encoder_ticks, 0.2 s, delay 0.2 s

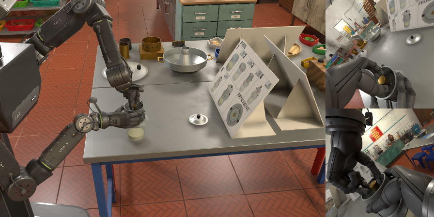R joints 10 -1 -45 114 -24 -42 112, 481 132 141, 41 90 -12, 91 -41 0, 72, tips 13 -3 104, 17 81 105, 3 81 105, -11 81 102, -23 78 90. L joints 132 7 -140 102 113 -81 152, 480 134 162, 0 0 -100, -11 -99 0, 27, tips 12 -19 105, 20 -59 105, 5 -59 106, -8 -34 55, -18 -33 50. Torso joints 682. Base. Camera 726 -898 836, -11 83 -55, 99 13 0
2158,2036,1533,3347,1775,1574,3321,72,13,-3,104,17,81,105,3,81,105,-11,81,102,-23,78,90,3552,2124,453,3210,3335,1127,3772,27,12,-19,105,20,-59,105,5,-59,106,-8,-34,55,-18,-33,50,682,0,0,2048

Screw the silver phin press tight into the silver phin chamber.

2157,2036,1533,3346,1776,1575,3321,57,11,26,104,16,67,106,3,73,105,-11,75,103,-23,78,90,3552,2124,452,3210,3335,1127,3771,15,12,-26,105,20,-53,105,6,-53,106,-8,-34,55,-18,-33,50,682,0,0,2048
